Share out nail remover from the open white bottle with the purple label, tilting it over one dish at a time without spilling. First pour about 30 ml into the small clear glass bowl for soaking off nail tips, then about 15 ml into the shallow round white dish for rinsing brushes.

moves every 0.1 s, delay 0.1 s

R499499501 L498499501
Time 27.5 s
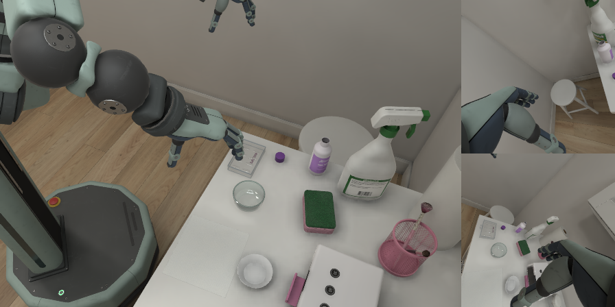C549 R490612346501600500594500535081t513490603i518589604m503590605r489590602e436537382 L501621452500600500406500466080t513510603i518411604m503411605r489410602e422555478

R500501502501501499500
R502504504503503498500
R504508507505506497500
R507511509507508497500 L499500500
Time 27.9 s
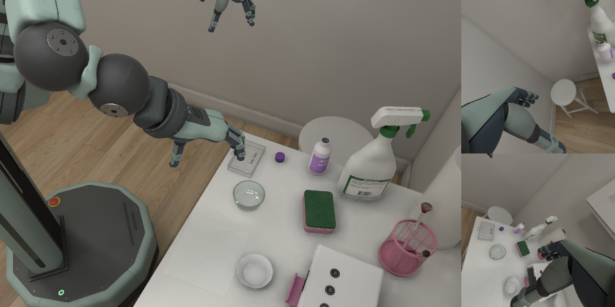C549 R491614348503600504595496530081t513490603i518589604m503590605r489590602e437538382 L501621452499600500406500466080t513510603i518411604m503411605r489410602e422555478

R509514511509510496500
R511516513510512494500
R512518515511513494500
R512518516511513494500
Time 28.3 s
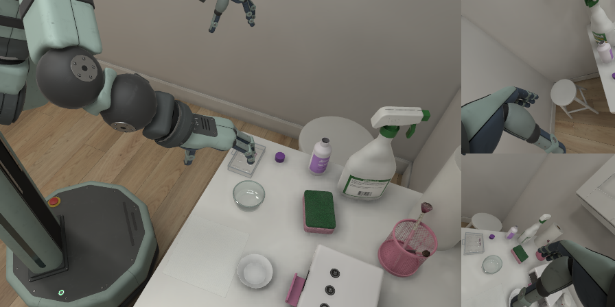C549 R497621353512598518598486512081t513490603i518589604m503590605r489590602e441540381 L501621452499600500406500466080t513510603i518411604m503411605r489410602e422556478

R512519515511513494500
R513519515511513494500
R513519516512513494500
R513519516512513494500
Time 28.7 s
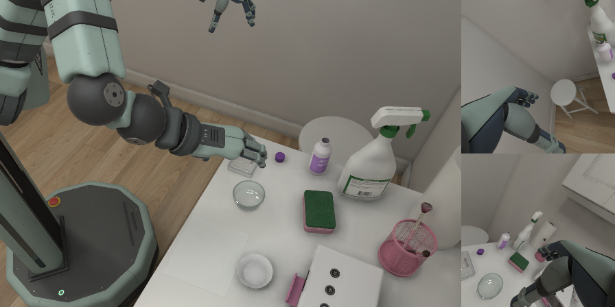C549 R504629360525592531597477489081t513490603i518589604m503590605r489590602e447544382 L501621452499600500406500466080t513510603i518411604m503411605r489410602e422556478

R513518516511513494500
R513518516511513494500e518522516
R513519516511514494500e517524522
R514519516511514494500e513525528
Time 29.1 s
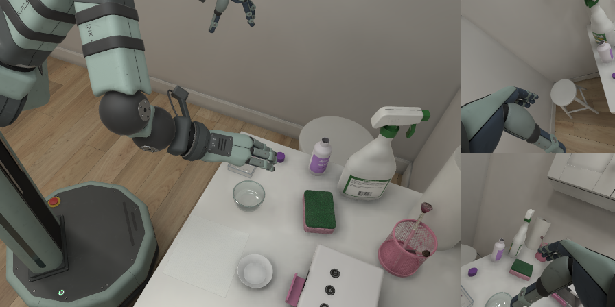C549 R511638368540583539590473466081t513490603i518589604m503590605r489590602e454553388 L501621452499600500406500466080t513510603i518411604m503411605r489410602e422555478

R513518515510513494500e507525534
R512517514510512494500e502520529
R511515513509511495500e498511521
R509513511508510495500e497508516
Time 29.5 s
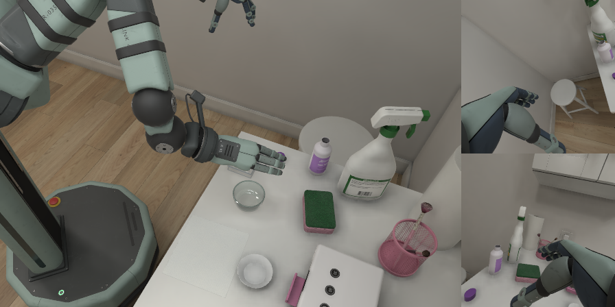C549 R517646374553573543580473447081t513490603i518589604m503590605r489590602e456560399 L501621452499600500406500466080t513510603i518411604m503411605r489410602e422555478

R509511509508509495500
R509511509508509496500
R511511510508511496500e512514494
R513512511508512495500
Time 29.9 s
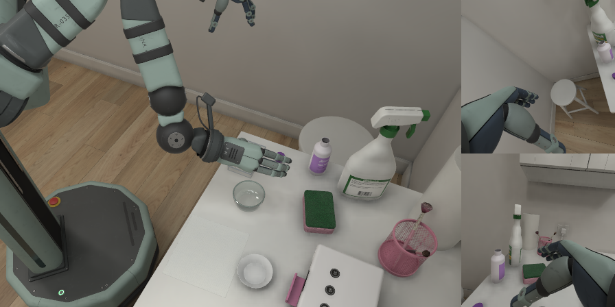C549 R522651379563564544571476433081t513490603i518589604m503590605r489590602e458565399 L501621452499600500406500466080t513510603i518411604m503411605r489410602e422555478

R514513513510512494500
R515514514511513493500
R515514514511514493500
R514514513511514493500
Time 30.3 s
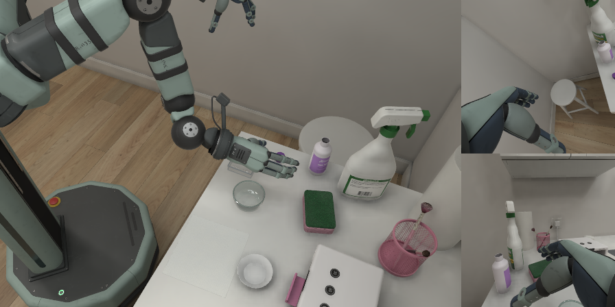C549 R529657385576551540555483418081t513490603i518589604m503590605r489590602e465577398 L501621452499600500406500466080t513510603i518411604m503411605r489410602e422555478

R513513513511513493500
R513512512511513494500
R512509509510512494500
R510507507509511495500
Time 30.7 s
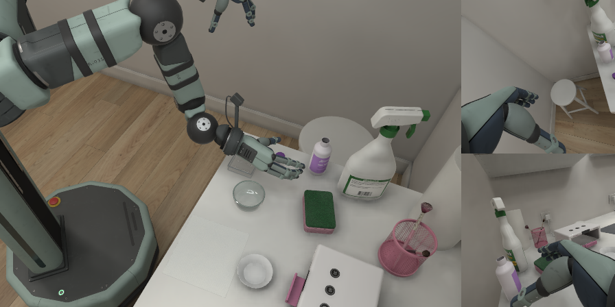C549 R536662390587537531536493407081t513490603i518589604m503590605r489590602e467588400 L501621452499600500406500466080t513510603i518411604m503411605r489410602e422555478

R507505505507508496500
R504502503505505497500
R502500502503503498500
hold
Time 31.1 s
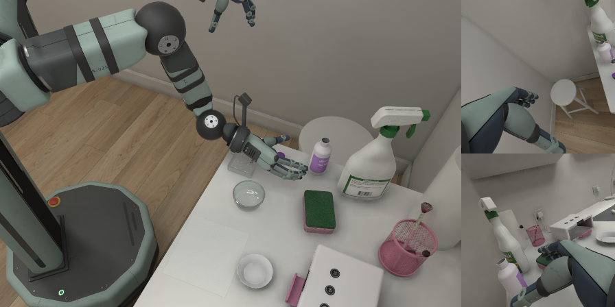C549 R539664391591531526527500404081t513490603i518589604m503590605r489590602e468593401 L501621452499600500406500466080t513510603i518411604m503411605r489410602e422555478

hold
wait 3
R498498500
hold
hold
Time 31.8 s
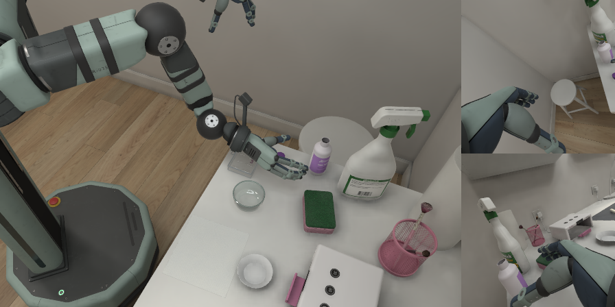C549 R538663391591531526527500404081t513490603i518589604m503590605r489590602e468592401 L501621452499600500406500466080t513510603i518411604m503411605r489410602e422555478

hold
R504502502t500502501i500498501m500497500r500497500
R511505505t500505501i500495501m500495500r500495500
R519509507t500504501m500495500r500495500
R524511508t500504500i500495500m500495500r500495500
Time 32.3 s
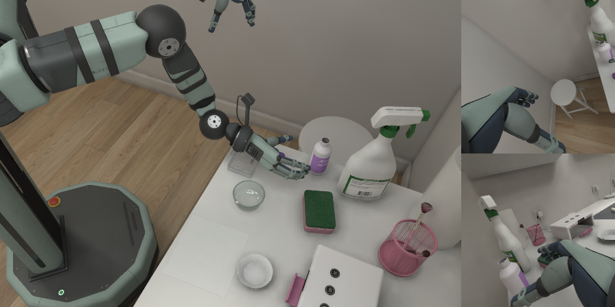C549 R542665392592531526527500404080t513493604i518585605m503586605r490586602e468596401 L501621452499600500406500466080t513510603i518411604m503411605r489410602e422555478

R525511508t500506500i500495500m500495500r500495500
R523509508i500495500m500495500r500495500
R518506506t500506500i500495500m500495500r500495500
R512503504t500506500i500495500m500495500r500495500
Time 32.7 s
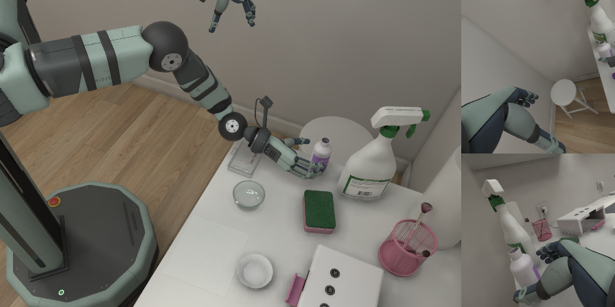C549 R553670396592531526527500404068t513499604i518579605m503580605r490580602e468604401 L501621452499600500406500466080t513510603i518411604m503411605r489410602e422555478

R505501502t500506500i500495500m500495500r500495500
Rt500506500i500495500m500495500r500495500
R499499500t500506500i500495500m500495500r500495500
Rt500505500i500495500m500495500r500495500
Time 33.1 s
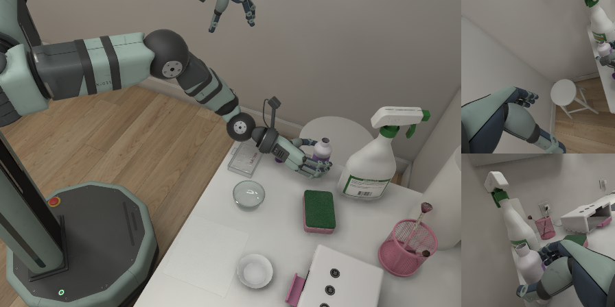C549 R556671396592531526527500404056t513506604i518573605m503574605r490574602e468605401 L501621452499600500406500466080t513510603i518411604m503411605r489410602e422555478

Rt500505500i500495500m500495500r500495500
Rt500505500i500495500m500495500r500495500
Rt500505500i500495500m500495500r500495500
Ri500495500m500495500r500495500
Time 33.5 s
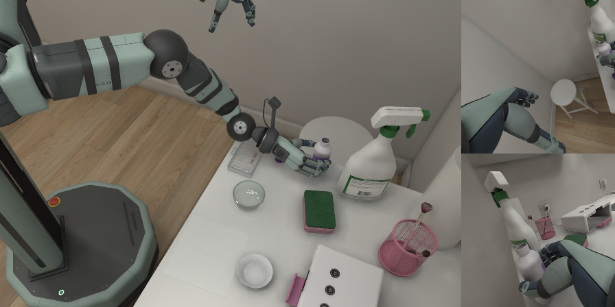C549 R556671396592531526527500404044t513512604i517567605m504569605r490568602e468605401 L501621452499600500406500466080t513510603i518411604m503411605r489410602e422555478

Rt500504500i500495500m500495500r500495500
Rt500504500i500499500m500495500r500495500
Rt500499500m500499500r500495500
Rt500508499i500496499m500499499
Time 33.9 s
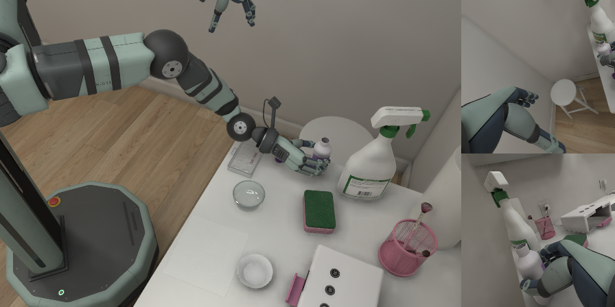C549 R556671396592531526527500404038t513513605i518564605m504564606r490563602e468605401 L501621452499600500406500466080t513510603i518411604m503411605r489410602e422555478

Rt501517497i500491499m500497499r500498500
Rt501523495i500488498m500494498r500496499
R499498500500500501500t501521495
R498492500499500502500t501521495i499487497m500492498r500495499
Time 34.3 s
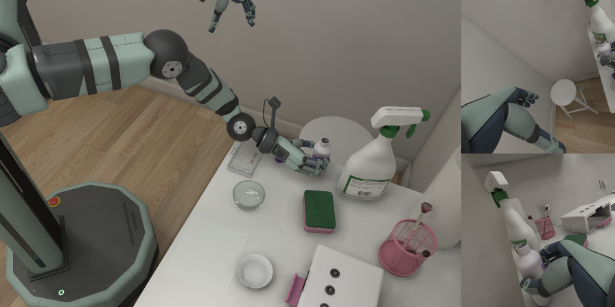C549 R556671396591531526527500404036t513515604i518563605m503564605r489562602e468605401 L501621452499600500406500466080t513510603i518411604m503411605r489410602e422555478

R498485500498500503500
R498481499497500506500t500521495m500493499
R497480499495499509500
R496479499493499512500
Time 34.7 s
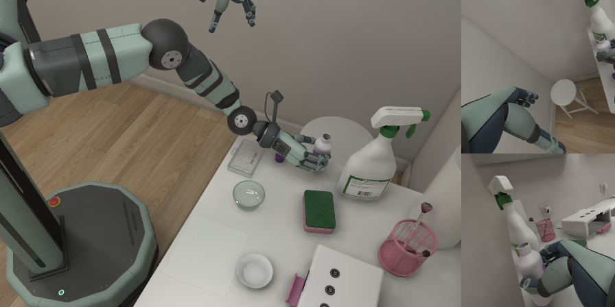C549 R555665396589539525528498404035t514515604i517562605m503563605r489561602e468595400 L501621452499600500406500466080t513510603i518411604m503411605r489410602e422555478

R496480498492499514500
R495482498491499515500
R494484498491499515500
R495486499492499514500
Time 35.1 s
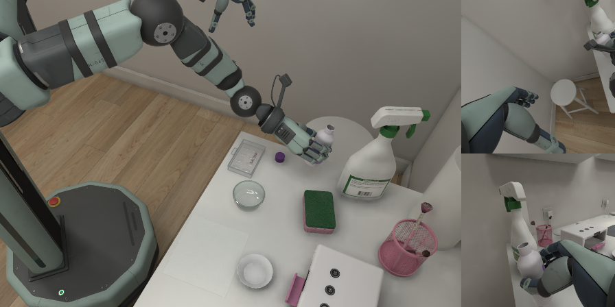C549 R553659395578559520530493405035t514515604i517562605m503563605r489561602e466582399 L501621452499600500406500466080t513510603i518411604m503411605r489410602e422555478

R496489498493499511500
R496492498495499508500
R497494499497500506500
hold
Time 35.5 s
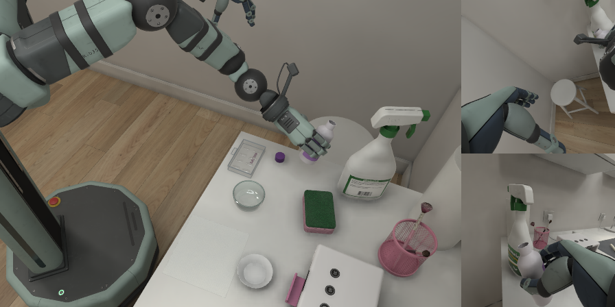C549 R552655394567572515533489406035t514515604i517562605m503563605r489561602e465577399 L501621452499600500406500466080t513510603i518411604m503411605r489410602e422555478

R498497500t499522495
R498498500
hold
hold
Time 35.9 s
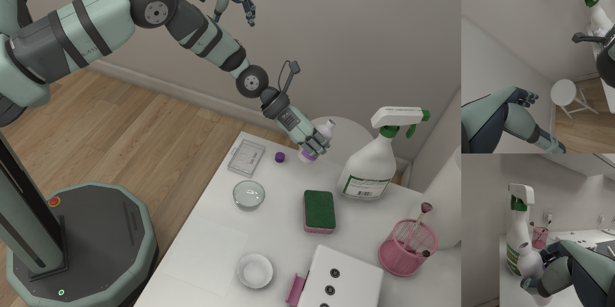C549 R552655394566573515533489406035t513515604i517562605m503563605r489561602e465577399 L501621452499600500406500466080t513510603i518411604m503411605r489410602e422555478

R495496498499498502500
R491492494498497504500
R484489489497495505500
R476489485497493508500e491473489
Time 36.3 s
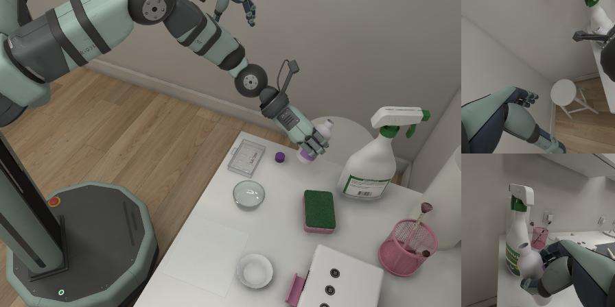C549 R549653392563576515536488408035t513515604i517562605m503563605r489561602e463571396 L501621452499600500406499466080t513510603i518411604m503411605r489410602e422555478

R468491478496492511500
R461494474495490512500
R457499472494490512500
R456503471494490513500
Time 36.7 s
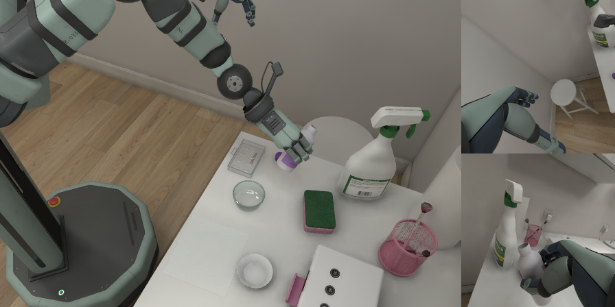C549 R534651383548586517550489414035t513515604i517562605m503563605r489561602e457557388 L501621452499600500406500466080t513510603i518411604m503411605r489410602e422556478

R457508472495490513500
R458513473495490513500
R460518474495490512500
R464521476495490512500t499522495i501488498
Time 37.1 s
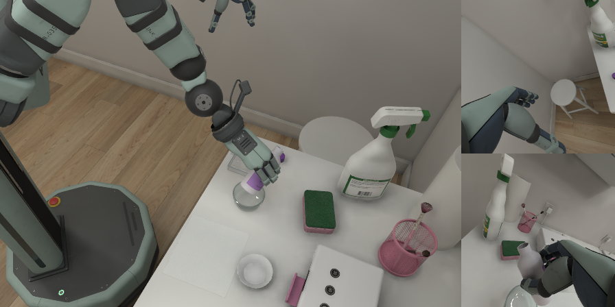C549 R516656370528595515564493424035t513515604i517562605m503563605r489561602e455551378 L501621452499600500406500466080t513510603i518411604m503411605r489410602e422556478

R470523481495492510500
R477523486496494508500t502523494i500487497m501493498
R485519492498495506500
R491514495498497504500
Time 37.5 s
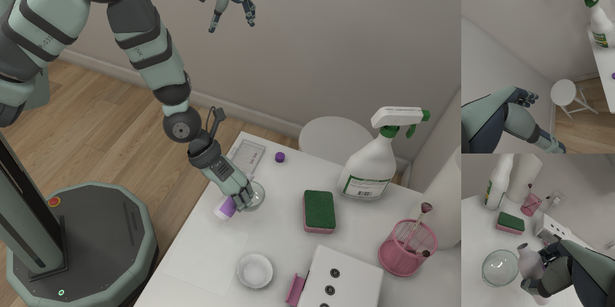C549 R504666362513598512573498432035t513514605i518562605m503563605r489561602e458555373 L501621452499600500406500466080t513510603i518411604m503411605r489410602e422556478

R494507498499499502500
R497501500
hold
hold
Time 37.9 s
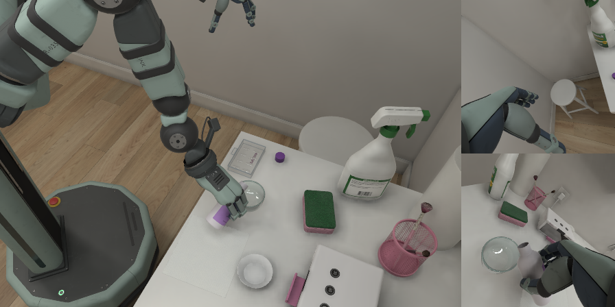C549 R502669361510599511575500433035t514515604i517562605m504563605r489561602e459556373 L501621452499600500406500466080t513510603i518411604m503411605r489410602e422556478

hold
hold
hold
hold
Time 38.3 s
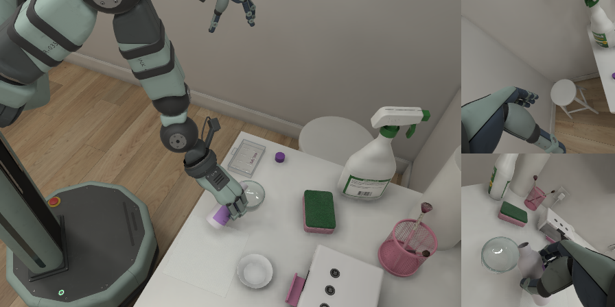C549 R502669361510599511574500433035t514515604i517562605m504563605r489561602e459556373 L501621452499600500406500466080t513510603i518411604m503411605r489410602e422556478

hold
hold
hold
R499499501499499500500
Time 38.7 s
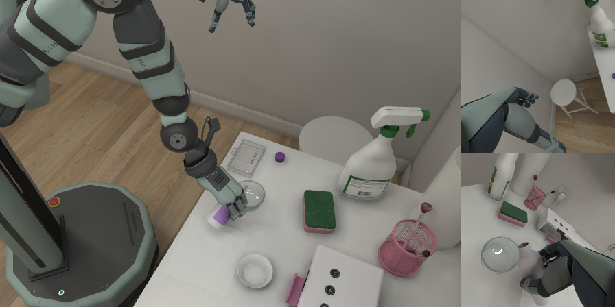C549 R502669361510599511574500433035t514515604i517562605m504563605r489561602e459556373 L501621452499600500406500466080t513510603i518411604m503411605r489410602e422556478

R500500502497499503500
R501501502494500506500
R501502503491500508500
R501502503489500510500
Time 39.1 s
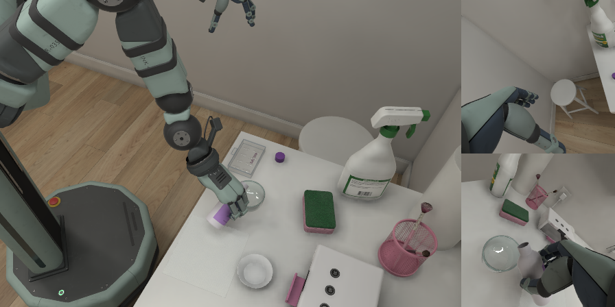C549 R503670361504600505575500434035t514515604i517562605m504563605r489561602e460557378 L501621452499600500406500466080t513510603i518411604m503411605r489410602e422556478

R502501503489500511500
R502500503489500511500
R501499502488500511500
R500497502489500510500
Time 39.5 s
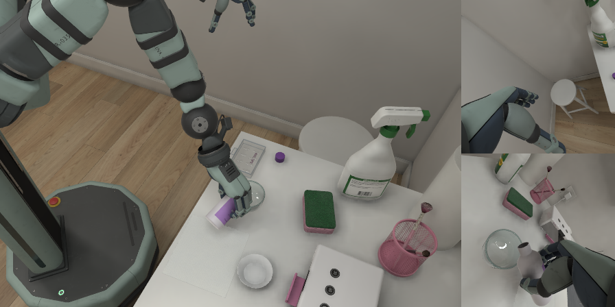C549 R503671362488599488575501434035t514515604i517562605m504563605r489561602e460561388 L501621452499600500406500466080t513510603i518411604m503411605r489410602e422556478

R500497502493500507500
R499498501496500503500
R499499501497500502500
hold
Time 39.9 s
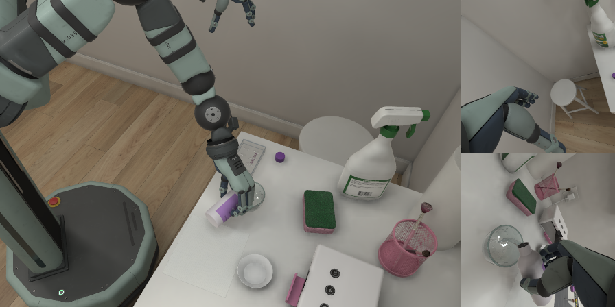C549 R503671362479595479575501433035t514515604i517562605m504563605r489561602e460563392 L501621452499600500406500466080t513510603i518411604m503411605r489410602e422556478

R499498501498500502500
R499498500498500502500
R499499500498500502500
R500499501498500501500
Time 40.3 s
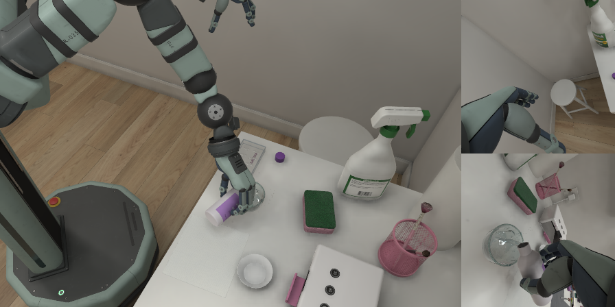C549 R503670362476594476575502433035t514515604i517562605m504563605r489561602e461564393 L501621452499600500406500466080t513510603i518411604m503411605r489410602e422556478

R500498501498500502500
R499498501
R498499500503500496500
R497500499508500491500
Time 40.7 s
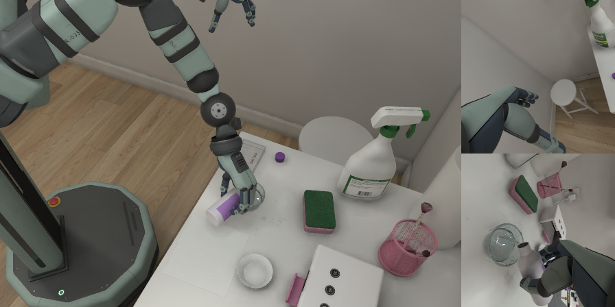C549 R503670363475593474575502433035t514515604i517562605m504563605r489561602e461564393 L501621452499600500406500466080t513510603i518411604m503411605r489410602e422556478

R497501498511500490500
R497500498511500490500
R497499499511500489500
R498497500511500489500
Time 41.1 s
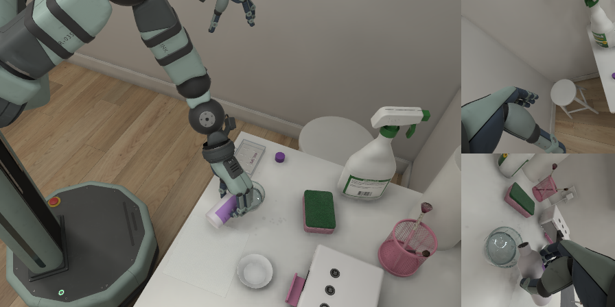C549 R503671362489599489575501434035t514515604i517562605m504563605r489561602e460560385 L501621452499600500406500466080t513510603i518411604m503411605r489410602e422556478

R498495500509500491500
R498493499507500493500
R498491492503503497500
R497491483500506501500
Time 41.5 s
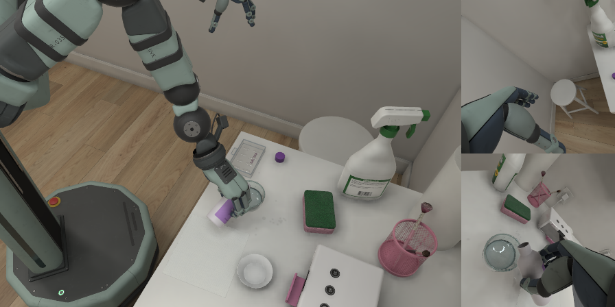C549 R503669362501600502575500433035t514515604i517562605m504563605r489561602e459556378 L501621452499600500406500466080t513510603i518411604m503411605r489410602e422556478

R496492472498508503500
R495494464497509503500
R495497458497510503500
R494501455497511503500
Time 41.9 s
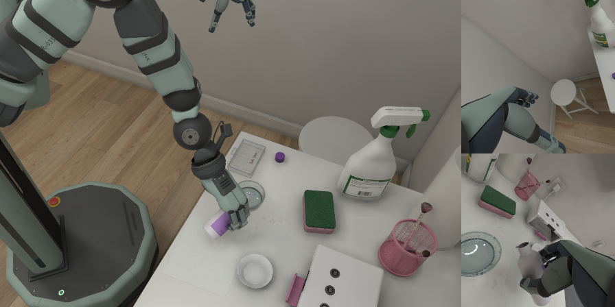C549 R502666348498600499566501425035t514515604i517562605m504563605r489561602e459555371 L501621452499600500406500466080t513510603i518411604m503411605r489410602e422556478

R494505455497511504500
R494507458497510504500
R495509465498509503500
R496511473498507502500
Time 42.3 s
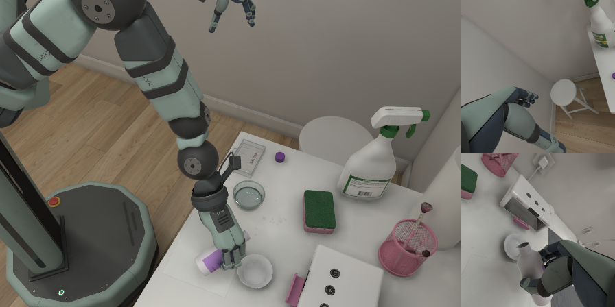C549 R499669329491600496553501415035t514515604i517562605m504563605r489561602e462559363 L501621452499600500406500466080t513510603i518411604m503411605r489410602e422556478

R497510481498505501500
R498508488498504501500
R498504495
hold
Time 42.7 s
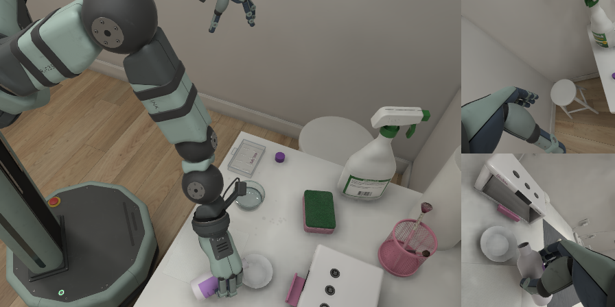C549 R499674321489599495546500411035t514515604i517562605m504563605r489561602e464564361 L501621452499600500406500466080t513510603i518411604m503411605r489410602e422556478

hold
hold
hold
hold
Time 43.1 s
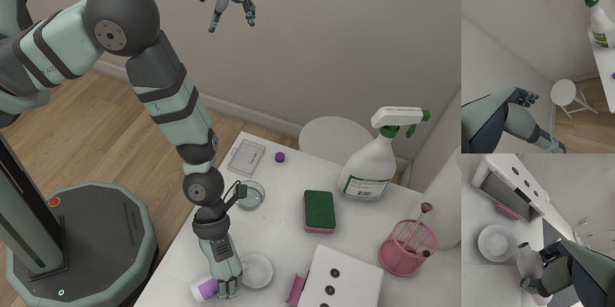C549 R499674321489599495546500411035t514515604i517562605m504563605r489561602e464564361 L501621452499600500406500466080t513510603i518411604m503411605r489410602e422556478

hold
hold
hold
hold
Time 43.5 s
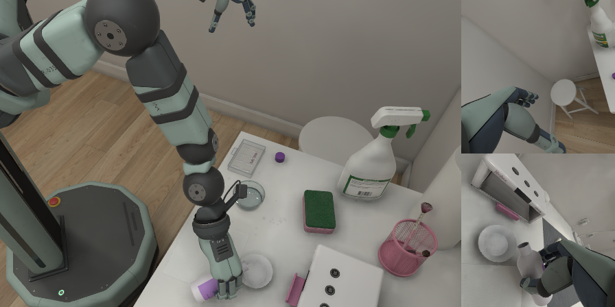C549 R499674321489599495546500411035t514515604i517562605m504563605r489561602e464564361 L501621452499600500406500466080t513510603i518411604m503411605r489410602e422556478

R498500500
R498501500500500501500
R498502501499500502500
R498503501498500503500
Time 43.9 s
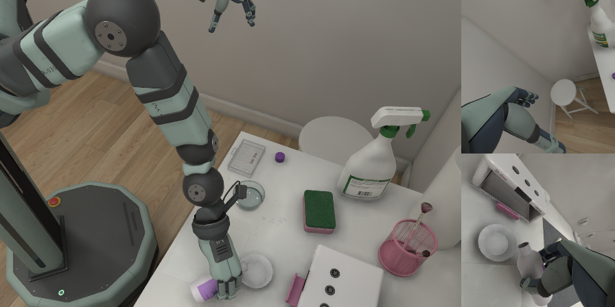C549 R498675321488599494546501411035t514515604i517562605m504563605r489561602e465565362 L501621452499600500406500466080t513510603i518411604m503411605r489410602e422556478

R498504501498500505500
R498505500498500506500
R499505500497500506500
R499505500497500506500
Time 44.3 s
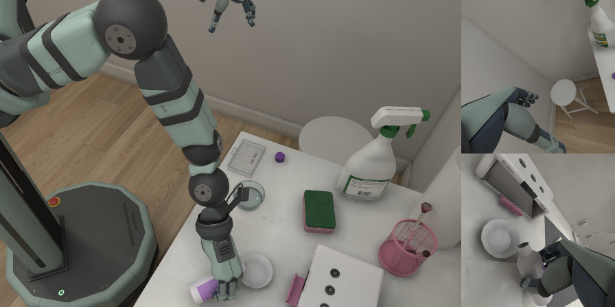C549 R498677321480598491546502411035t514515604i517562605m504563605r489561602e467569365 L501621452499600500406500466080t513510603i518411604m503411605r489410602e422556478

R499505501497500505500
R499504501498500504500
R499502501498500503500
R499500501498500503500
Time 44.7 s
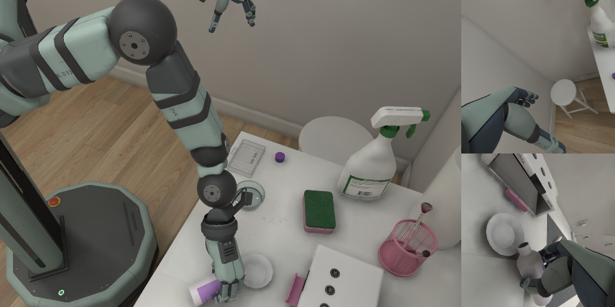C549 R498679321473596488546502411035t514515604i517562605m504563605r489561602e469572367 L501621452499600500406500466080t513510603i518411604m503411605r489410602e422556478

hold
R500498500500500501500
R500498500500500501500
R499498500499500501500
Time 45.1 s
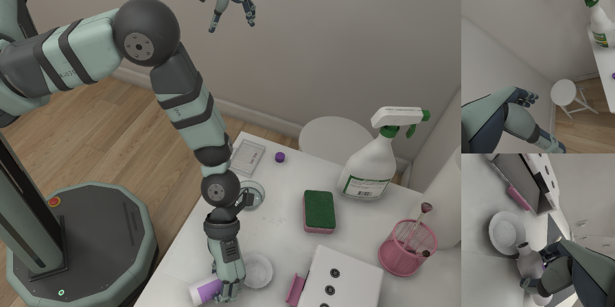C549 R498680321470595487546502411035t514515604i517562605m504563605r489561602e469573368 L501621452499600500406500466080t513510603i518411604m503411605r489410602e422556478

R499498501499500501500
R499498501499500501500
R499498501499500502500
R499498501500500501500
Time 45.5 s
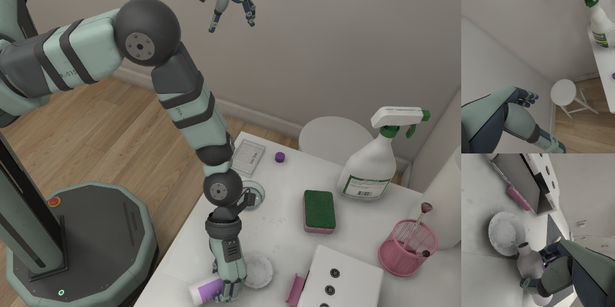C549 R498679321469594485546501411035t514515604i517562605m504563605r489561602e470574369 L501621452499600500406500466080t513510603i518411604m503411605r489410602e422556478

R498496500503500495500
R497494499505500489500
R496493499505500488500
R497494500504500491500
